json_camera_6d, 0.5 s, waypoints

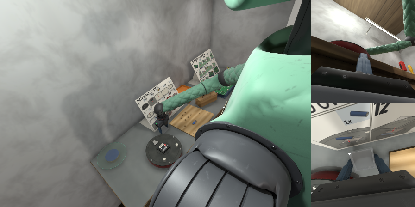R 65 205 1168, 16 78 60, 68 -53 51, 62. L 196 407 954, -39 -90 -18, 84 -43 33, 0. Base. Camera 888, -16 -78 -60
{"right": {"position": [0.065, 0.205, 1.168], "rotation": [-0.717, -0.324, 0.618, 0.678, -0.531, 0.508], "gripper": 0.062}, "left": {"position": [0.196, 0.407, 0.954], "rotation": [0.377, 0.022, -0.926, 0.841, -0.427, 0.332], "gripper": 0.000}, "base": [0.000, 0.000, 0.000]}

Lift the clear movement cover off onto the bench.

{"right": {"position": [0.065, 0.205, 1.168], "rotation": [-0.716, -0.323, 0.619, 0.679, -0.526, 0.512], "gripper": 0.074}, "left": {"position": [0.196, 0.407, 0.953], "rotation": [0.380, 0.020, -0.925, 0.840, -0.426, 0.336], "gripper": 0.000}, "base": [0.000, 0.000, 0.000]}
